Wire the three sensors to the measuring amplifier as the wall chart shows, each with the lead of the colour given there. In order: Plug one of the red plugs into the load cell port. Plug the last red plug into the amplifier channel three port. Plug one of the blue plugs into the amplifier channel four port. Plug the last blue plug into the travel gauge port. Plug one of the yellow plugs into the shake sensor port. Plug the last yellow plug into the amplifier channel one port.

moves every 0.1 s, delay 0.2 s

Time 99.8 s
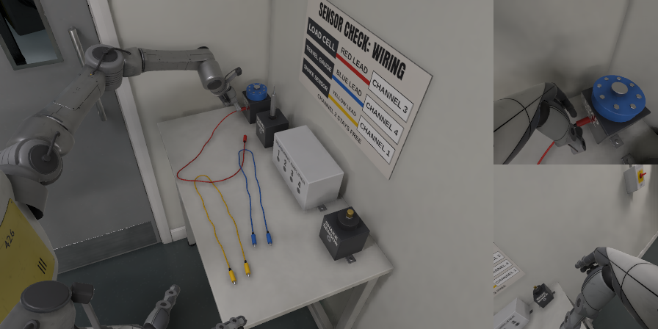C545 R484641311541550576587505450104t509490633i525612635m507613635r489613631e430568216 L492706534551586493527476407010t517468622i518430624m507453579r489457571e398633479

L487481470502487500500
L492487466501484504500
L497491464501482506500
L501494463502481507500
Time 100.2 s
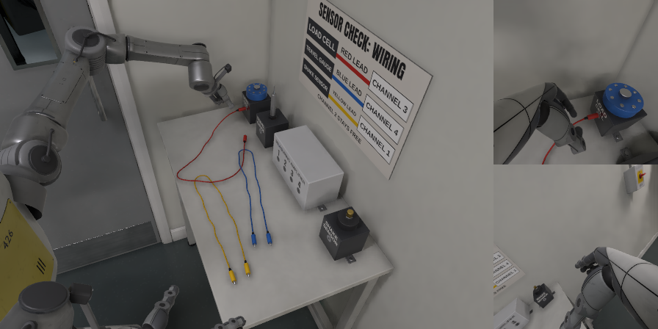C545 R484641310541550576587505450104t509490633i525612635m507613635r489613631e430568216 L485697524554584504540479411010t517468622i518430624m507453580r489457571e389620479

L506497463502481507500
L510499463502481506500
L515503465501481506500
L519506468501481506500
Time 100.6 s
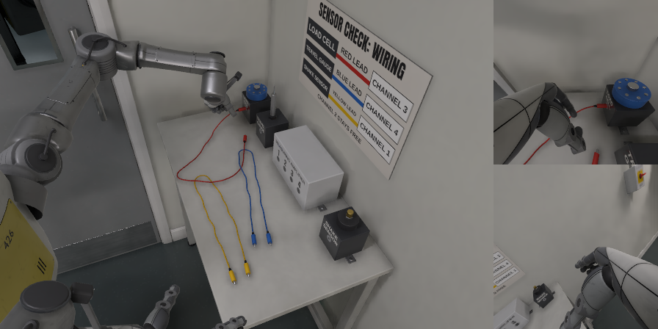C545 R484641311541550576587505450104t509490633i525612635m507613635r489613631e430568216 L486696509544588520565485425010t517468622i518430624m507453580r489457571e396624479

L521512472502481506500
L520517477502481507500
L515522484502482506500e547521480
L508523492502485505500e537513482
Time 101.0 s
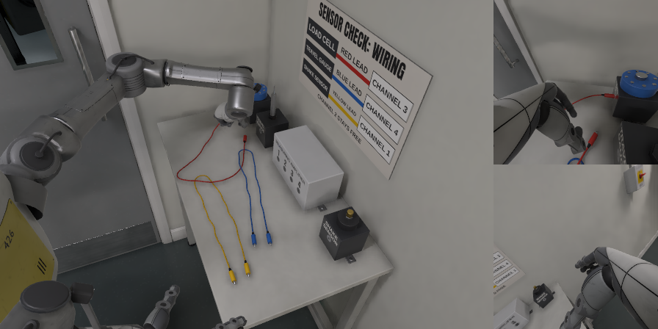C545 R484641310541550576587505450104t509490633i525612635m507613635r489613631e430568216 L493700497529590532584493446010t517468622i518430624m507453580r489457571e414636475

L503518497502489503500e526509486
L500511498501493502500e518506490
L499504498
hold
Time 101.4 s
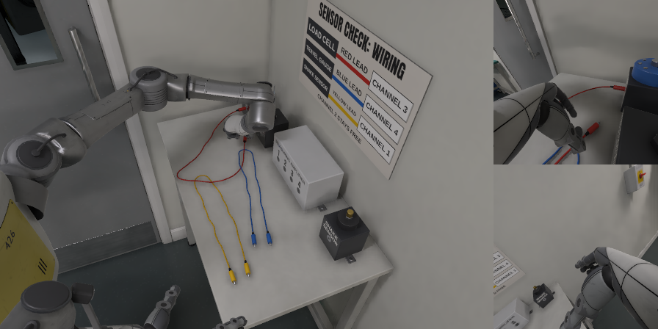C545 R484641310541550576587505450104t509490633i525612635m507613635r489613631e430568216 L496709495515591539593500464010t517468622i518430624m507453580r489457571e430643468

hold
hold
L501503502
L502507506501500500500
L504513510
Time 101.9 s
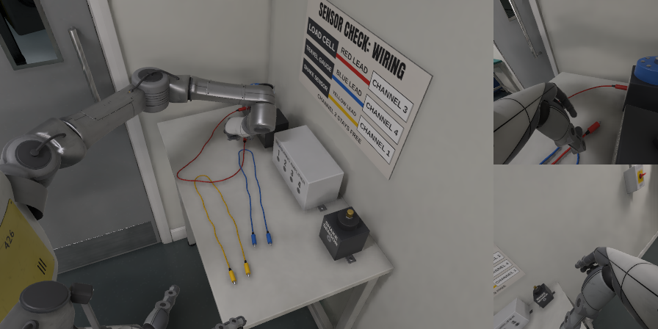C545 R484641310541550576587505450104t509490633i525612635m507613635r489613631e430568216 L496710495514591539594500465010t517468622i518430624m507453580r489457571e432643467

L505517513
L505518512
L503516510
L501513505
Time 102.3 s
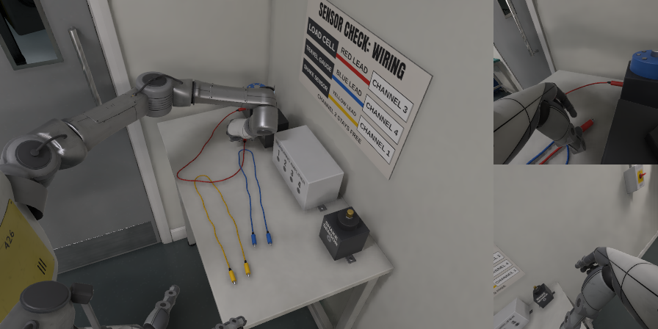C545 R484641310541550576587505450104t509490633i525612635m507613635r489613631e430568216 L498716499514591540594501465010t517468622i518430624m507453580r489457571e435646465

L500508502
L499503499
hold
Lt500501500
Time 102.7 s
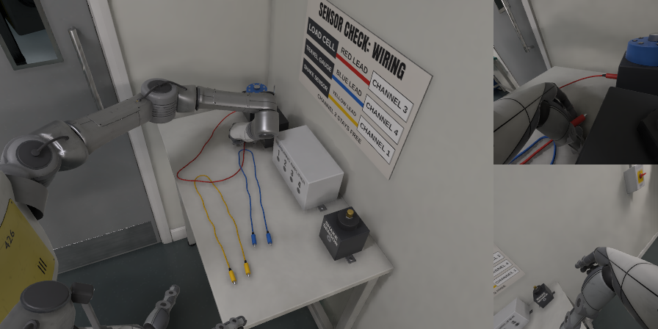C545 R484641310541550576587505450104t509490633i525612635m507613635r489613631e430568216 L499722502514591540594501465010t517468622i518430624m507453580r489457571e437650463

Lt500499500i500501500
Lt500496500i500505500
hold
Lt500496500i500504500
Lt501496500i501504500
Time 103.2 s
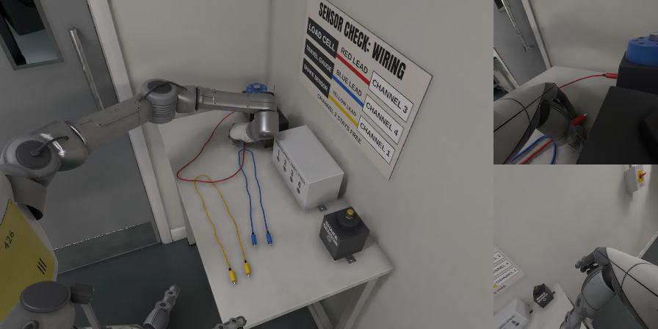C545 R484641310541550576587505450104t509490633i525612635m507613635r489613631e430568216 L499722502514591540594501465006t517466622i518433623m507453580r489457571e437650463

Li501504500
Lt500497499i500503499
Lt501489496i502511495m500500497r500499498
Lt502481492i503518490r500500497
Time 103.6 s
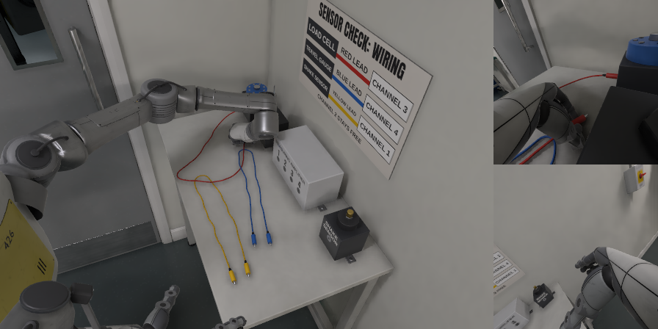C545 R484641310541550576587505450104t509490633i525612635m507613635r489613631e430568216 L499722502514591540594501465002t517463622i519436624m507453580r489457571e437650463

Lt501483493i503516491m500500496r500500497
L499493499t501488496i500512494m500500497r500500497
L499485499500501499500t500495499i497506497m500500497r500500497
L499474497500505499500t500496499i500504498m500500497r500500497
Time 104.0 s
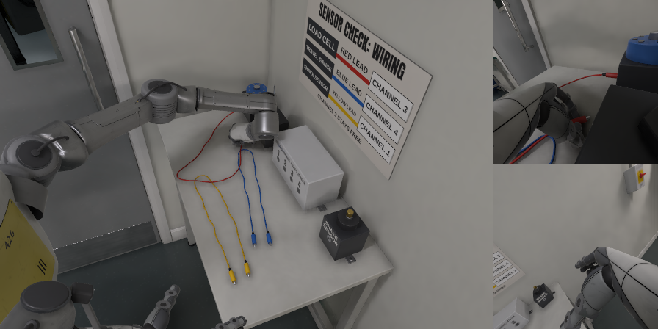C545 R484641310541550576587505450104t509490633i525612635m507613635r489613631e430568216 L499722502514591540594501465000t518460621i521438623m507453576r489456568e437650463

L498465494500510498500i501504498m500500497r500499497
L498464481499513498500m500500497r500499497
L499469467498515498500i501506498m500500497r500499497
L501477455498517498500t501494498i501507497m500500497r500499497
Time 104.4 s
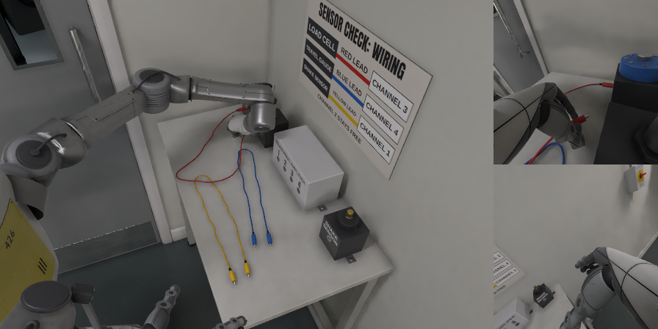C545 R484641311541550576587505450104t509490633i525612635m507613635r489613631e430568216 L499711500520590538590498456000t518461622i519437623m507453572r489456564e432643467

L503485449499518498500t501493498i501508496m500499497
L505490447499518498500t501492498r500499499
L508493447498518498500t501491498i502509496r500499499
L510495447498517498500t501491497m500499499
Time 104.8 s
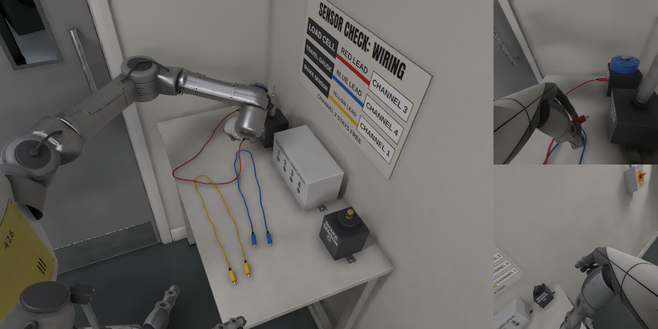C545 R484641310541550576587505450104t509490633i525612635m507613635r489613631e430568216 L501702481532590530575495434000t518461622i519437623m507452569r489454561e425636471

L512497447498517497500t501491497
L515499448498518497500t501492497
L517502449498518498500
L519506451498518498500t501493498i501508496
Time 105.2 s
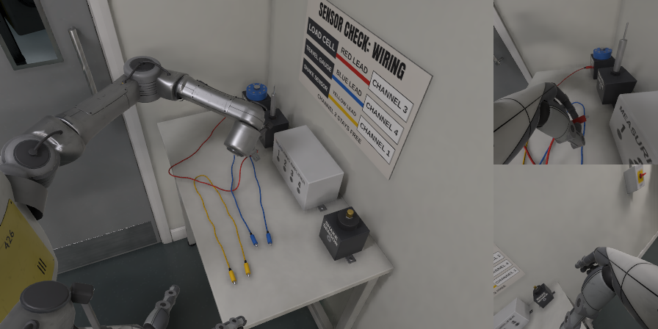C545 R484641310541550576587505450104t509490633i525612635m507613635r489613631e430568216 L506701458542589518555491417000t518461622i519437623m507451567r489454560e428636470

L522509456498518497500t500496499i500505498
L524515472499516497500m500500501r500500501
L524520488499513498500
L518518498499510499500t501494498i501507497
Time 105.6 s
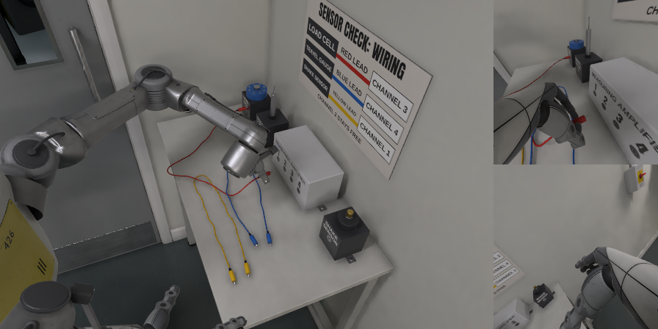C545 R484641310541550576587505450104t509490633i525612635m507613635r489613631e430568216 L516704438548588504531488406001t518461622i519437624m507451567r489454560e435640465

L511511503499506498500t501493498
L504505503t501492497i502508496r500500499
L500501501500501499500t501491497i502509495m500500499
Lt501493497i501508496
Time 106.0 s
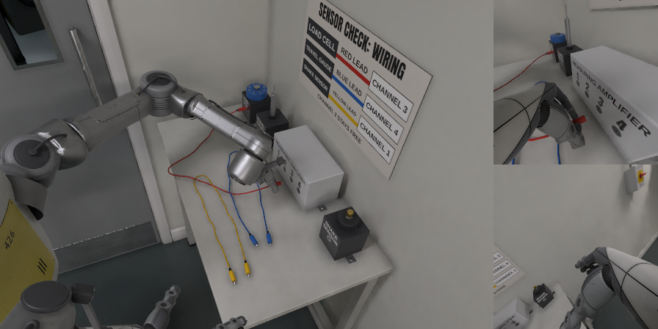C545 R484641310541550576587505450104t509490633i525612635m507613635r489613631e430568216 L523711437549587497519486403001t518461622i519437624m507451568r489454561e438643463

Lt500496499i500505498
Lm500500501r500500501
L500498500500499500500t501492498i501508497
L502498501500497501500t501491497i502509496
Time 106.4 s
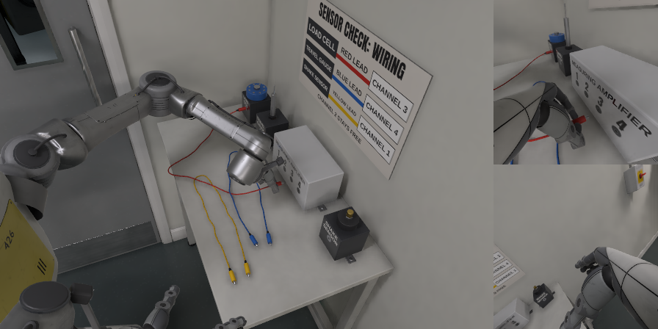C545 R484641310541550576587505450104t509490633i525612635m507613635r489613631e430568216 L523711437550587497518486403001t518461622i519437623m507451567r489454560e437644464

L506499502499495502500t501490497i502510495
L509499503499494502500t501490497m500500499
L510498504500495501500t501490497r500500499
L510498504
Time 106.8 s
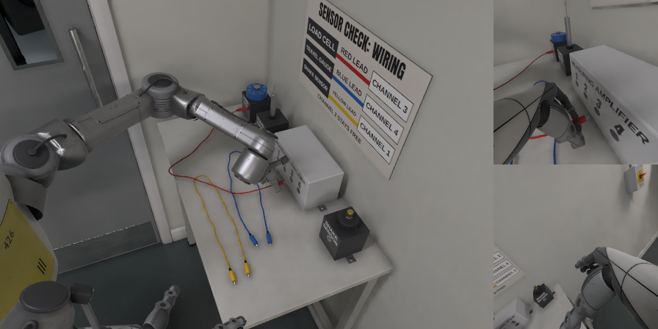C545 R484641310541550576587505450104t509490633i525612635m507613635r489613631e430568216 L525711438548588499524486404000t518461622i519437624m507451569r489454561e439644462

L507498503500499500500
L504499502
L503499501
L502499500
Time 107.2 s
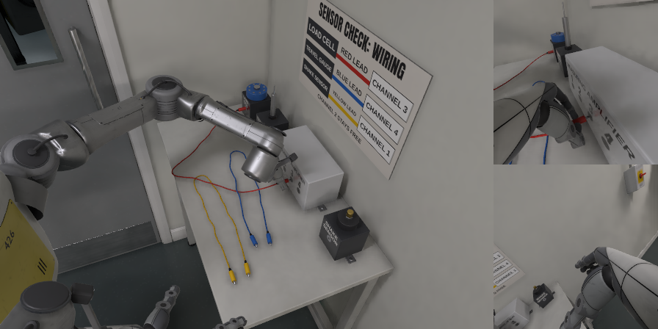C545 R484641310541550576587505450104t509490633i525612635m507613635r489613631e430568216 L529711440547588500527486405000t518461622i519437624m507451568r489454560e442645460

hold
L501499500t501488496i502512494
L503499501t502486495i503514493
L504499501t502484494i503516492
L505499501t502482492i503518490
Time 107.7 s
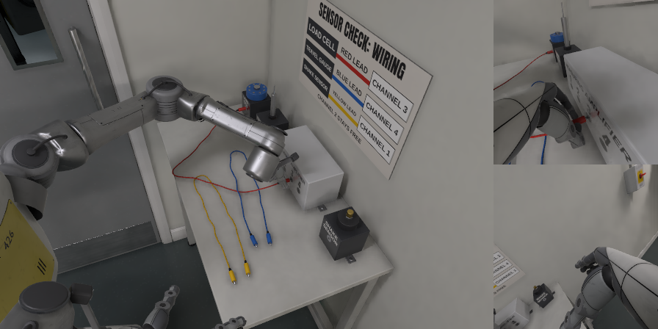C545 R484641310541550576587505450104t509490633i525612635m507613635r489613631e430568216 L530711440547588500527486405000t518461622i519437623m507451568r489454560e443645460

L507499502t502480491i503520488
L507499503t502479491i504520488
L508499502t503480492
Lt502480492
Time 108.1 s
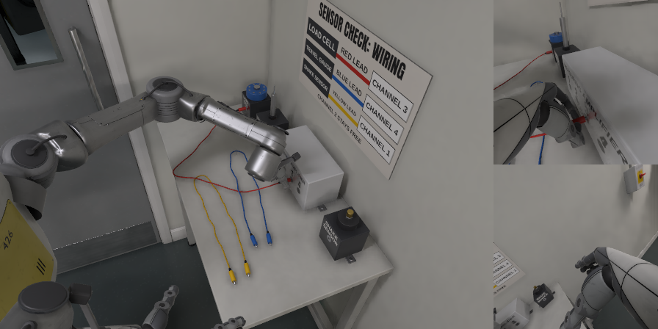C545 R483641310541550576587505450104t509490633i525612635m507613635r489613631e430568216 L531711440547588500527486405000t518460621i520438623m507451568r489454560e443645459

Lt502479492
Lt502479491
Lt502479491
Lt502479491
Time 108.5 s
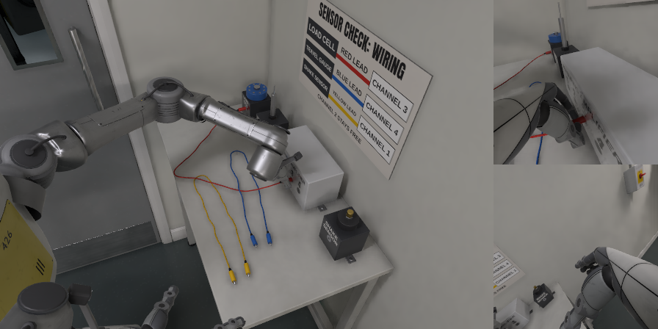C545 R483641310541550576587505450104t509490633i525612635m507613635r489613631e430568216 L532711441547588500527486405000t518460621i519438623m507451568r489454560e444645458

L502499501t502479492
L500499500t502479492
L498499499t502479492
L497499499t502479491
L497499499t502479491
Lt502479491
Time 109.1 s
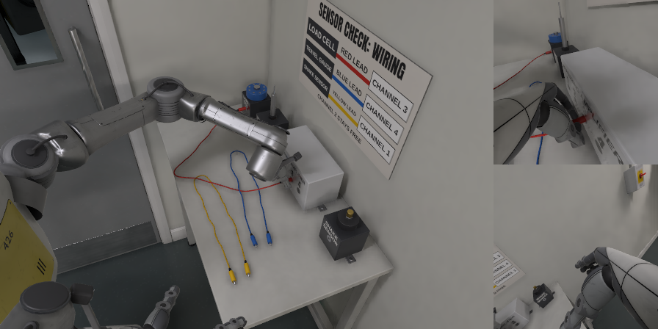C545 R484641310541550576587505450104t509490633i525612635m507613635r489613631e430568216 L532711440548588500527486405000t518460622i519438623m507451568r489454560e444645459

Lt502480491
Lt502480491
Lt502484494i503516492
Lt501495498i501506498
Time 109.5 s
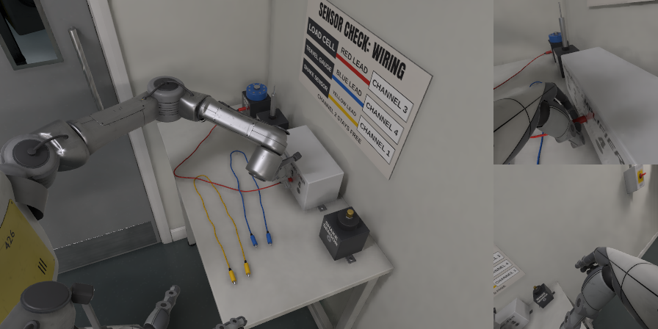C545 R484641310541550576587505450104t509490633i525612635m507613635r489613631e430568216 L532711440547588500527486405000t518460622i519438623m507451568r489454560e443645459

Lt500501500i499500500
Li499500500
Li500499499
Lt500500499i500499499
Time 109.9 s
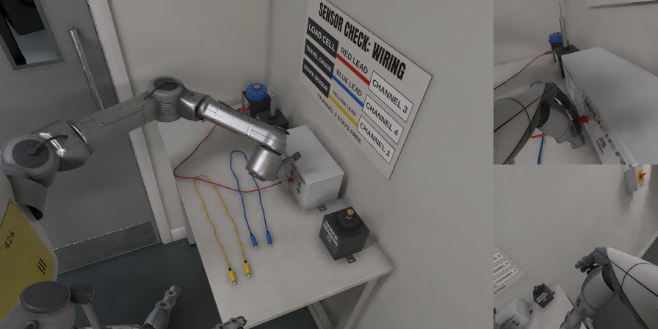C545 R484641310541550576587505450104t509490633i525612635m507613635r489613631e430568216 L531711441547588500527486405002t518462622i519437624m507451568r489454560e443645459

Lt499502500i499498499
Lt499506500i499495500m500501504r500501503
Lt499506500i499495500m500502507r500501506
Lt499504500m500502508r500501507
L499498499m500500507r500501506
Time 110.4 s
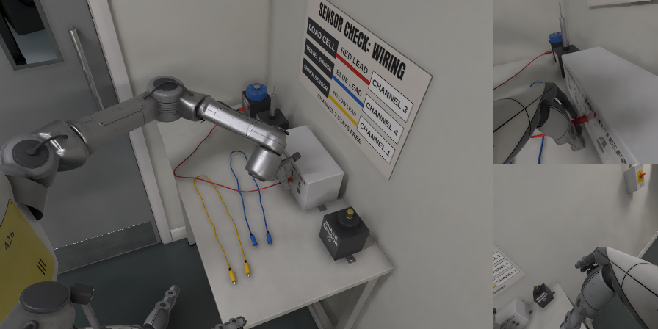C545 R484641310541550576587505450104t509490633i525612635m507613635r489613631e430568216 L531711440547588500527486405007t517466622i518432623m507452570r489454562e443645459

L496495498500500499500i500500501m500500505r500501505
L492490496501499497500m500500504r500501504
L486483494502499494500
L482477492502500493500r500501501
